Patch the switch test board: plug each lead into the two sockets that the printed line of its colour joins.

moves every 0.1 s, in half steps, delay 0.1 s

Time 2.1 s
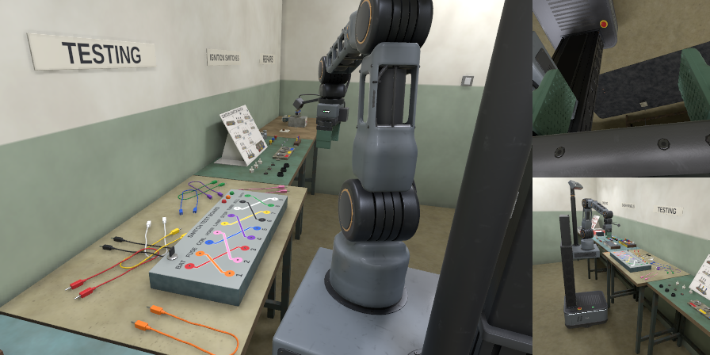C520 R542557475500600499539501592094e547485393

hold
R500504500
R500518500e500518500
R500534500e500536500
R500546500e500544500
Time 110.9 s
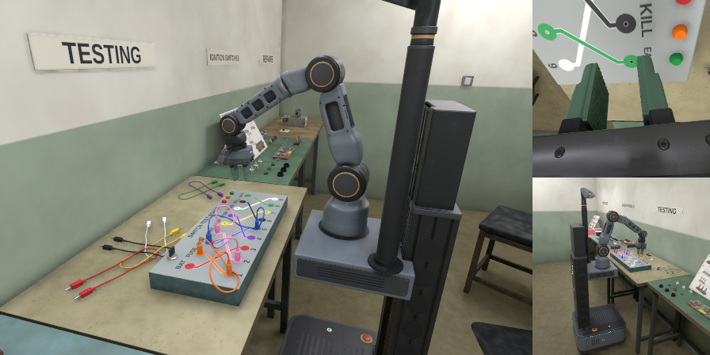C520 R475601522516598508404514526029e536510490

R466512590537512488500
R465512588537512488500
R467512588535512488500
R465516588535512488500
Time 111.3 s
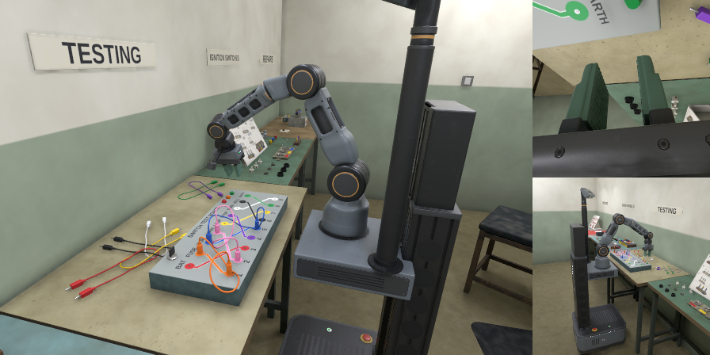C520 R468603542527591531409514538029e524516496

R465520588535512490500
R465524586537512488500
R465530586537512488500
R465536584535510488500
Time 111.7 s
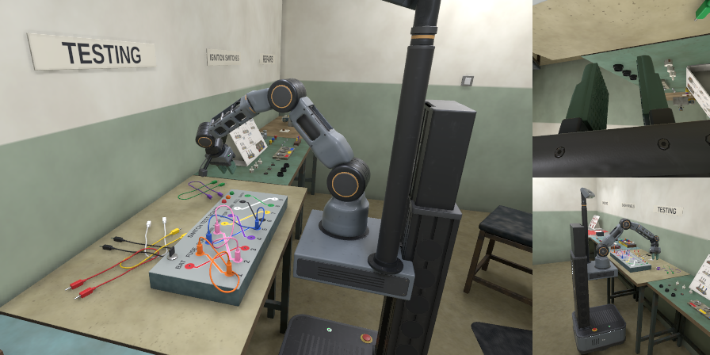C520 R461607561538578550414510550029e510529504

R465540586535510488500
R465544586535512488500
R463550587535512488500
R468552574531510489500
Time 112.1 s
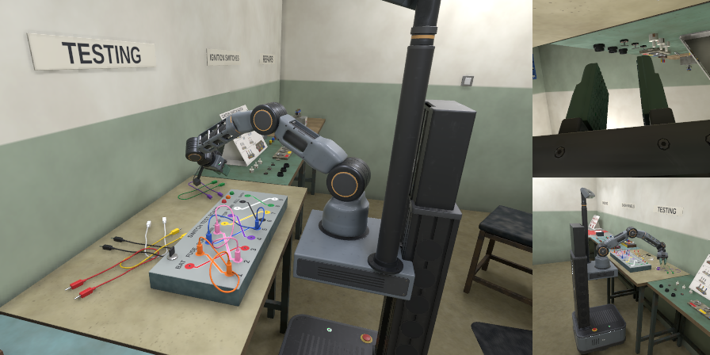C520 R454615577548562563419504558029e500544510

R480550553523506493500
R489540529514502496500
R495522513506500497500
hold
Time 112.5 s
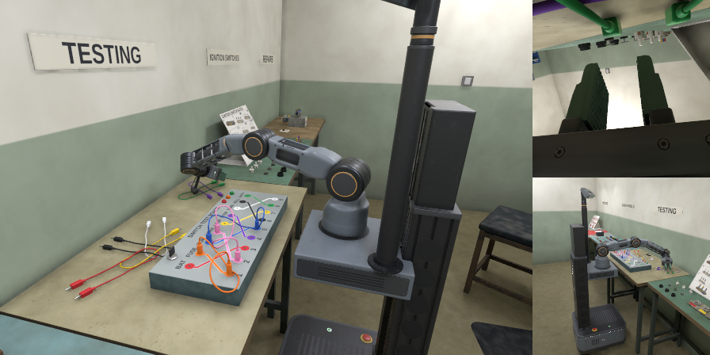C520 R450624587553550568421499562029e493567516

hold
R500516496
R499528494498498500500
R500532496
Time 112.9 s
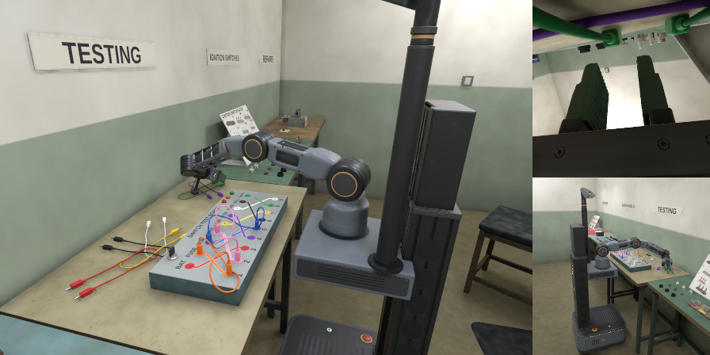C520 R450627586553550569421500561029e493569516

R500526500
R500516500
hold
hold
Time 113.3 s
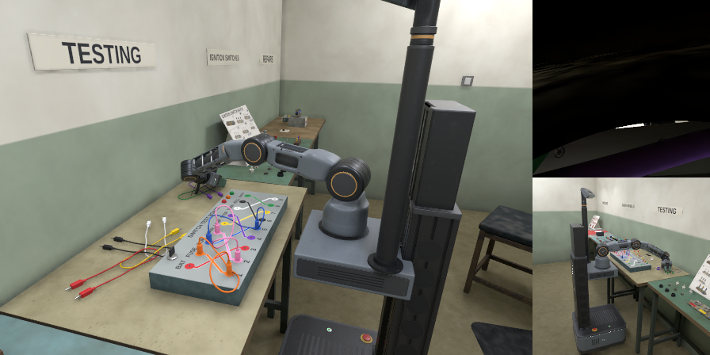C520 R450630586553550569421500561029e493571516

R500500500500500500471
hold
hold
hold
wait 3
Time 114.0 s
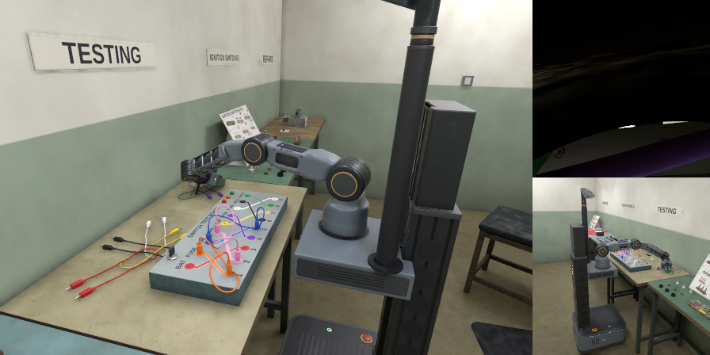C520 R450630586553550569421500561013e493571516

hold
R500496500
R504468498500500502500
R509438491503502506500
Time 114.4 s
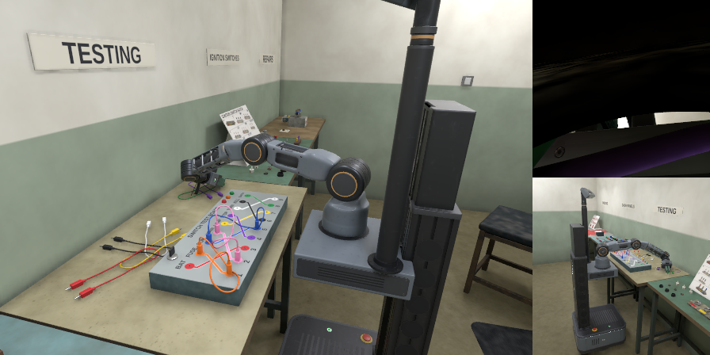C520 R450628586553550569421499561011e493568516

R522416480505504511500
R533408468508508517500
R538406464510510521500
R542408461511510523500
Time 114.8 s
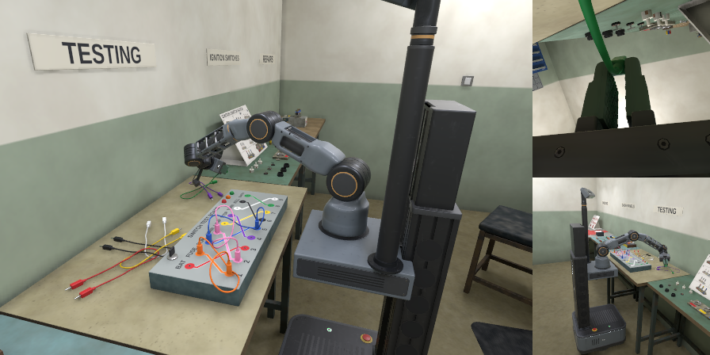C520 R455611581550552569424488564011e497551513

R544408459511510523500
R544408457509510523500
R544410457509512523500
R546410457509512523500
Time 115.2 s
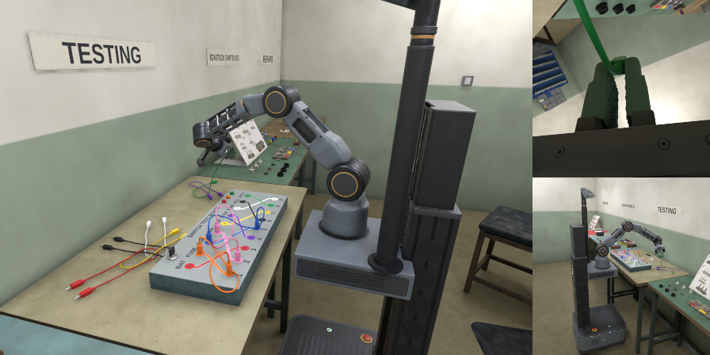C520 R464591572545555570432471567011e510530505

R546412457509512525500
R544412459509514525500
R542408459509514525500
R540406461509514525500
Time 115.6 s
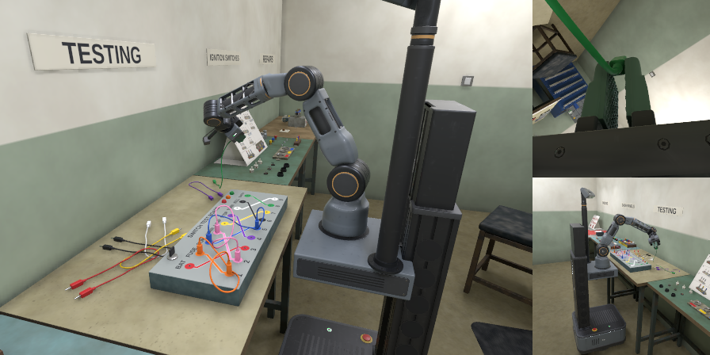C520 R475569562540559570448452570011e529513494

R537404466509516527500
R531402470509516529500
R527400473507516529500
R527398473507518529500
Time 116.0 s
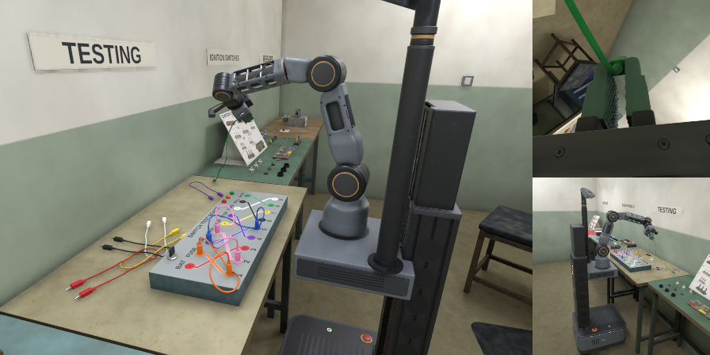C520 R481550556535562570465440571011e540508489

R525400475507518529500
R524400477507518529500
R520404484505520530500
R514416496505520532500
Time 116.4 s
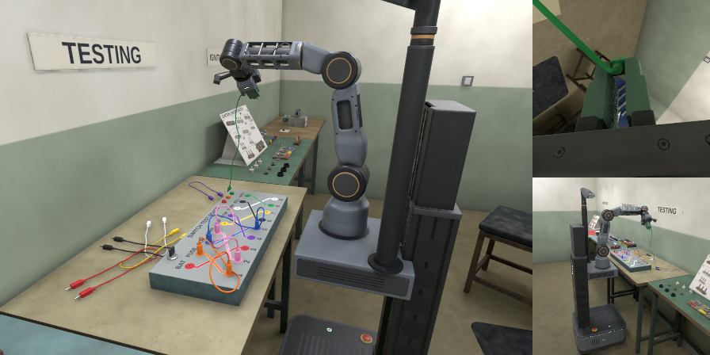C520 R487525550530567568494430571011e550506484

R499442526505520530500
R486466558505520530500
R471496584505520530500
R464512596505520528500
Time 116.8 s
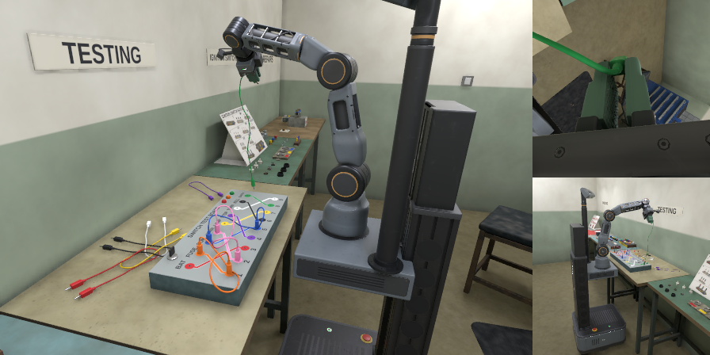C520 R486517558525571566517429569011e547506487

R460522599503520528500
R462528597503520528500
R466540578503520528500
R473552549503520528500
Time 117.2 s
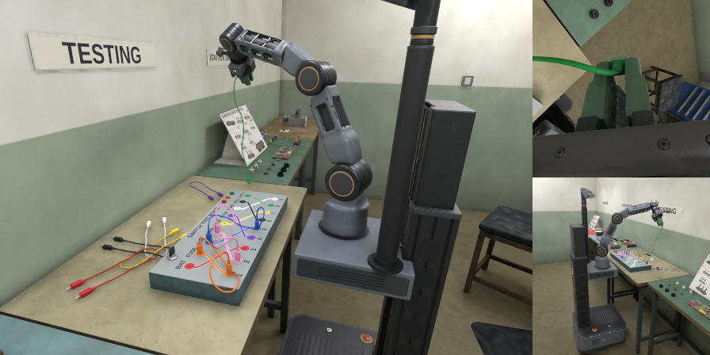C520 R478522579520574564543435563011e534512499

R487568505501522530500
R497582470501522528500
R504586447501522526500
R505590439499522524500
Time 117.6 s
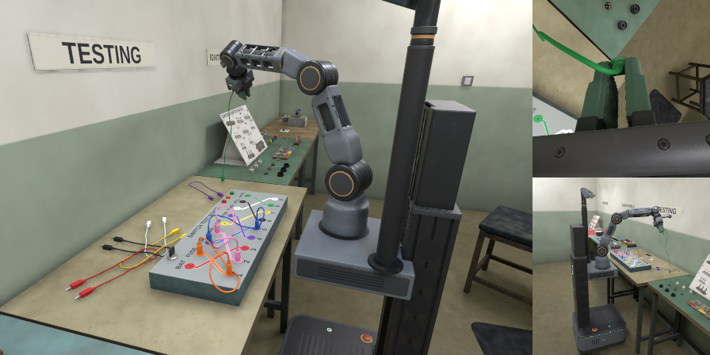C520 R475541577514577562568447551011e538510497

R509588437497520525500
R509590435497520525500
R507588435496522523500
R507588437496522523500
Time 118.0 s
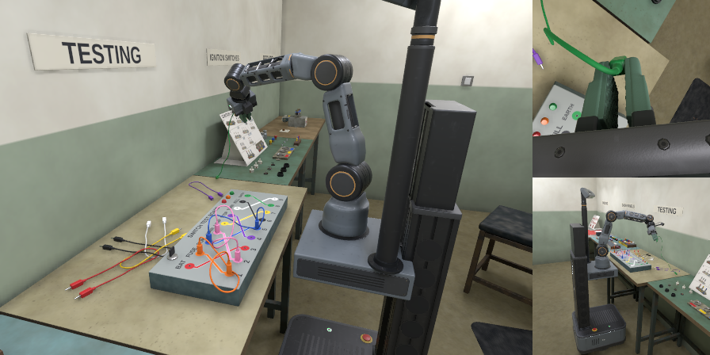C520 R477560562510580559583461539011e545507490

R507588437496522523500
R509588435494522523500
R507588435494524523500
R507588437494524523500
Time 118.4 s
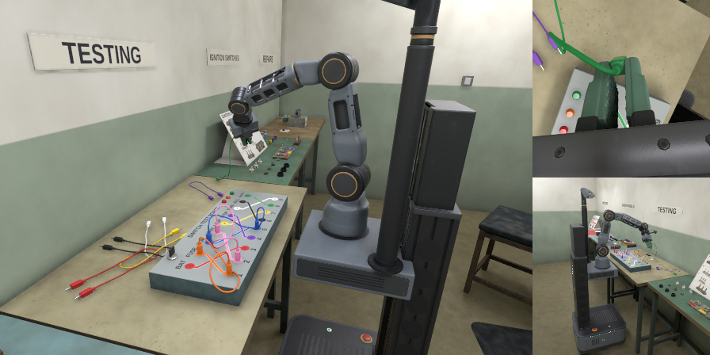C520 R479580548506583555594477524011e548506486

R505590439494524523500
R505592439494524521500
R506590443494522519500
R506592447494520519500
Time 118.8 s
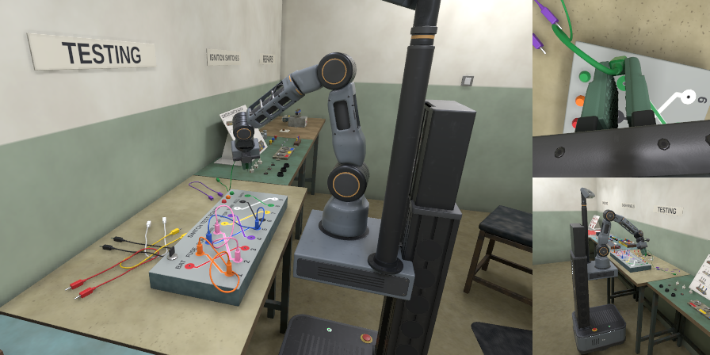C520 R481597536503585552599491510011e546506486

R504576461496514515500
R502554480499508508500
R501530492
hold
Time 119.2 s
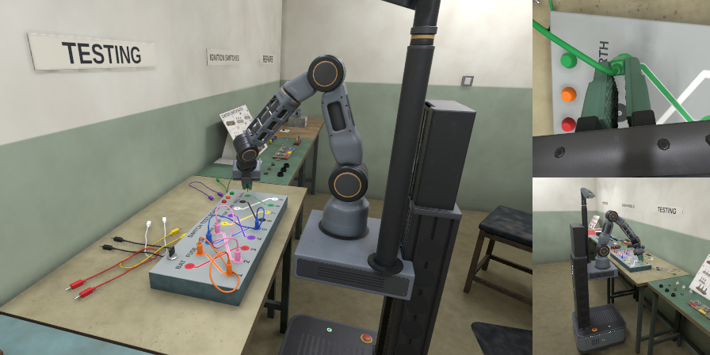C520 R482612529500586550600500500011e540508486

hold
hold
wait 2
R498498502
hold
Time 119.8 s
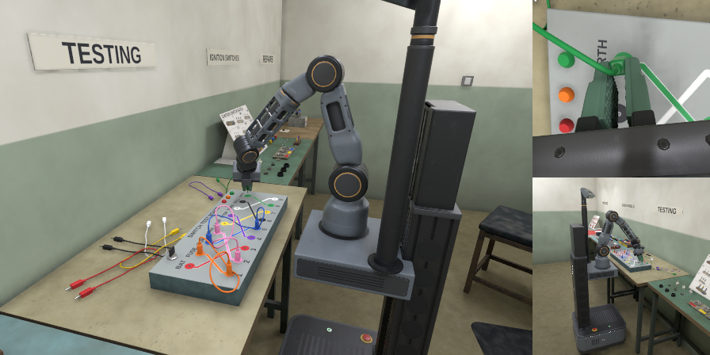C520 R482612529500586550600500500011e539508487

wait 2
R502500498
R501502492498500500500
R501504490
R499506492
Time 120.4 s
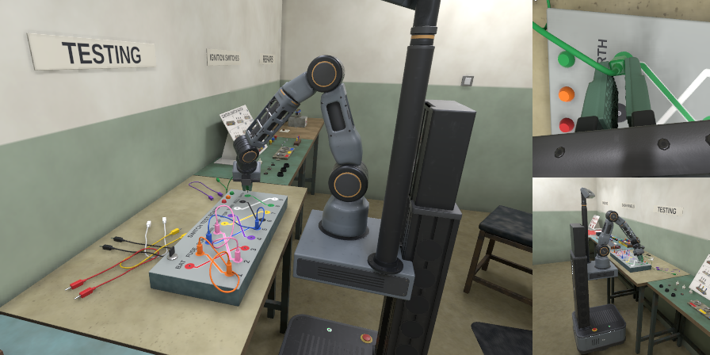C520 R482612528500587550600500500011e539508486

R500510496
R500512500
R500510500
R502510500
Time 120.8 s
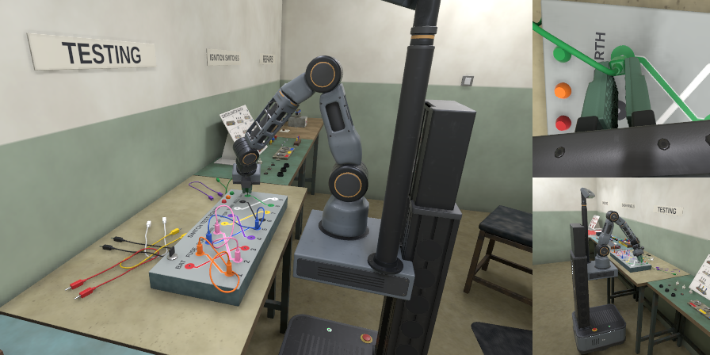C520 R482615528500587550600500500011e538509487

R502512500
R500516500
R500518498
R500516498
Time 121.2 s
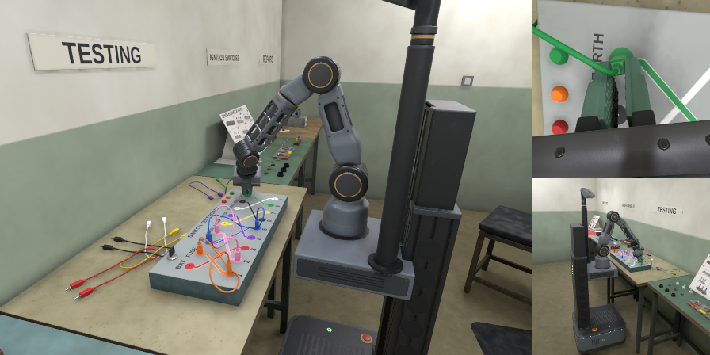C520 R482616528500586550600500500011e536509487

R500518498
R500522498
R500526498
R498500500498500500500
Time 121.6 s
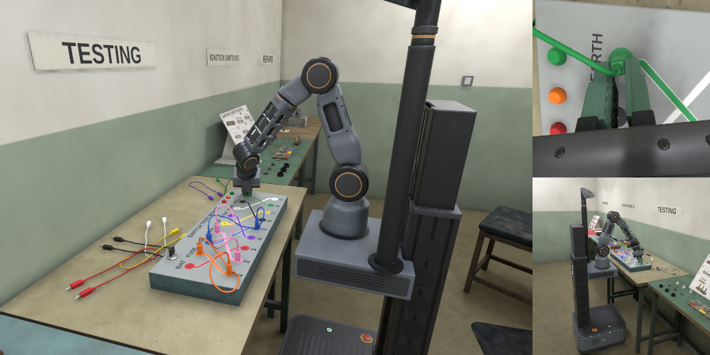C520 R482617528500586551600500500011e535509487

R500500500496500498500
hold
hold
hold
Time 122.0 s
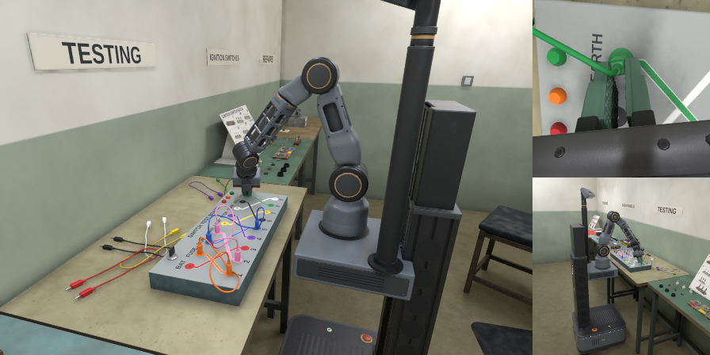C520 R482617528500586550600500500011e536509487

hold
R500502498498498500500
R500508498
R500512498498500500500
R500518498
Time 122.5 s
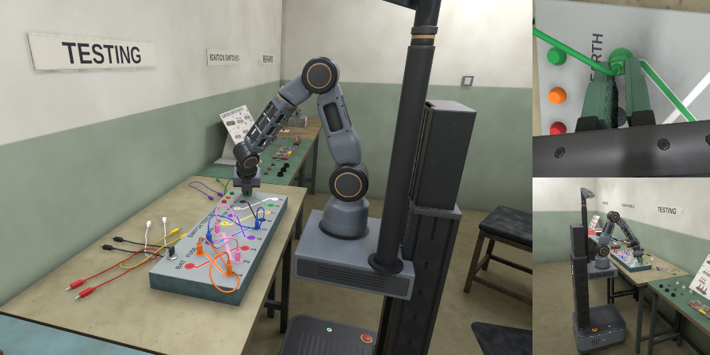C520 R482617528500586551600500501011e536509487

R500522498
R500526498
R500530498
R500532498
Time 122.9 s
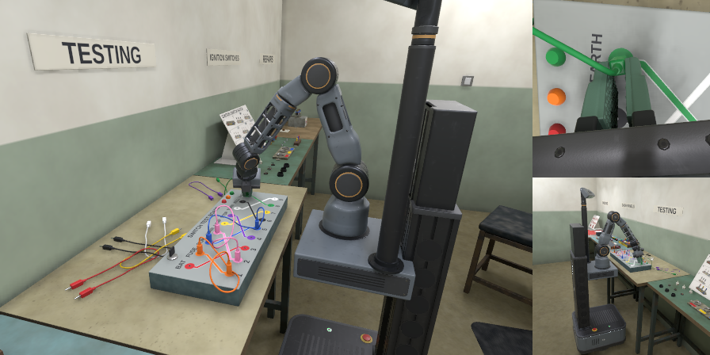C520 R482618528500586552600500500012e535510487

R500530496
R500534496
R500536498
R498502500498500500500
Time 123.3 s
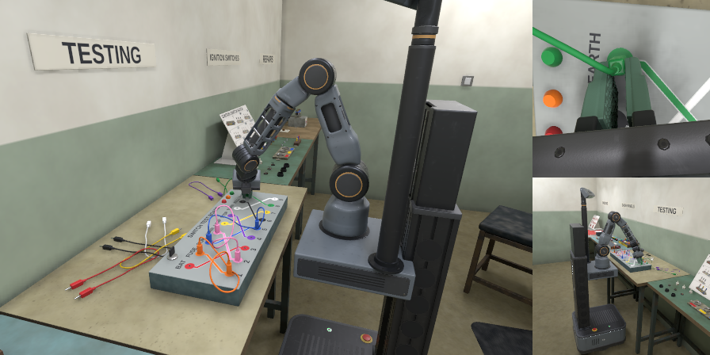C520 R482619528500586551600500501011e533510488

hold
hold
hold
hold
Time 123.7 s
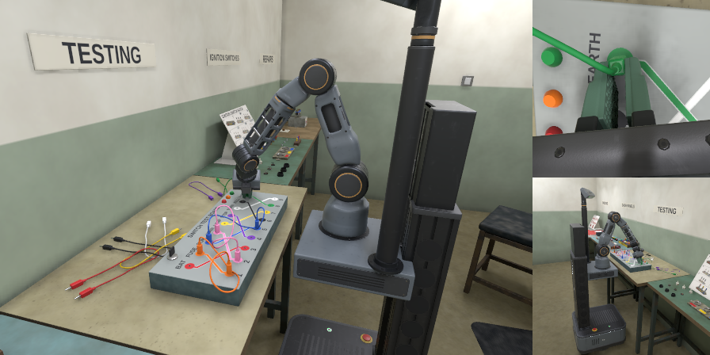C520 R482619528500586551600499500011e534510488

hold
R500500500500500500500
hold
hold
hold
R500500500500500500518
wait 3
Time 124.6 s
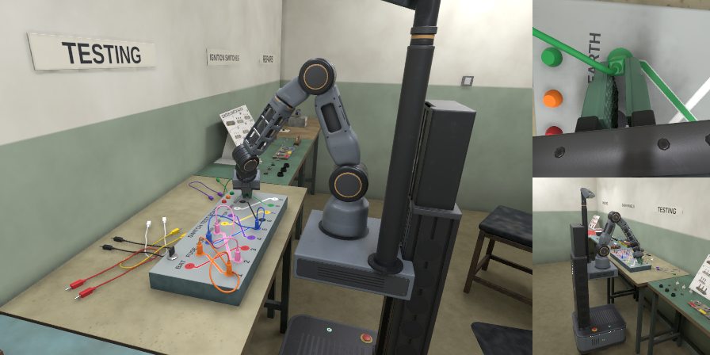C520 R482619528500586551600499500020e534510488

hold
hold
R500494498
R499468488496498500500
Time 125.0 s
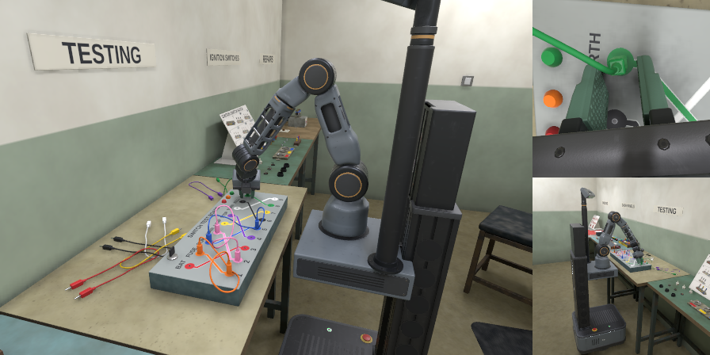C520 R482619528500586551600499500029e534510488

R498438484498492498500
R497412494501484494500
R495406509505476487500
R494424521506472485500
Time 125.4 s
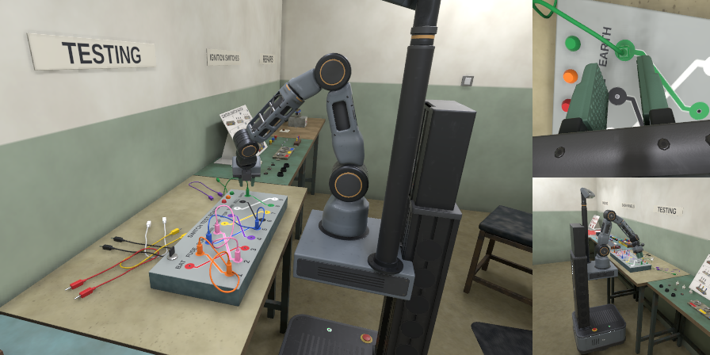C520 R481601527498586551599495512029e547506484

R493446527506468483500
R491470531508468483500
R491488531508468483500
R491494531508468483500
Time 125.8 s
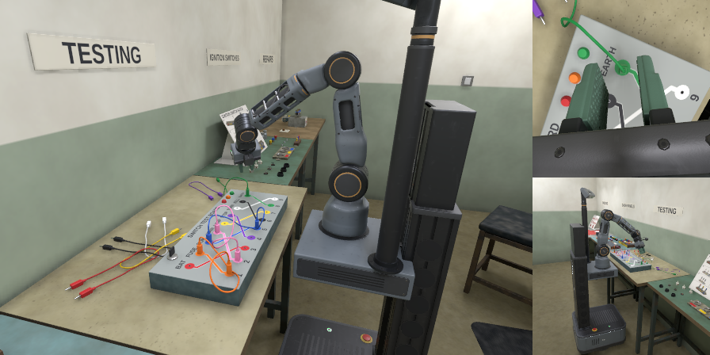C520 R480594532496584555593484532029e550506483

R491496531508468483500
R491496531510468483500
R489496529510468483500
R489496531510470481500
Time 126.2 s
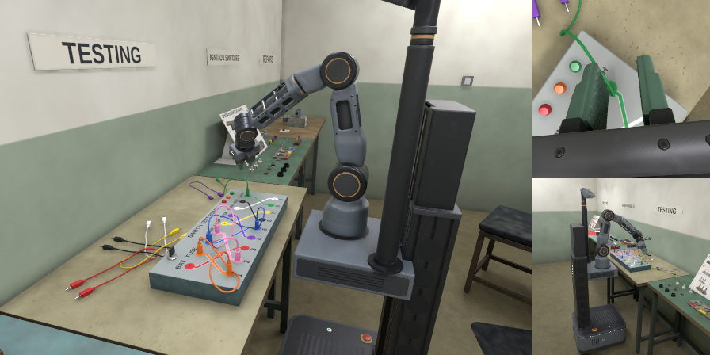C520 R477593540492580559578467554029e548506485

R489498531510470481500
R491498531510470481500
R491496531510470481500
R489498531510470481500
